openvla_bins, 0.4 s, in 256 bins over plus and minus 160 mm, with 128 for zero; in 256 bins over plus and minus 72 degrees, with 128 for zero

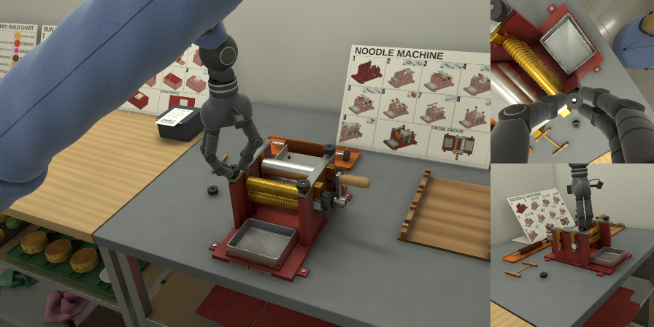R -25 3 1099, 11 84 53, -94 26 -22, 17, tips 0 -20 176, 15 19 177, -15 20 178. Base. Camera 760, -11 -85 -52

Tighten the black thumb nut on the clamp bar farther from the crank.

128 129 127 135 191 167 4 128 128 128 128 128 128 128 128 128 128 128 128
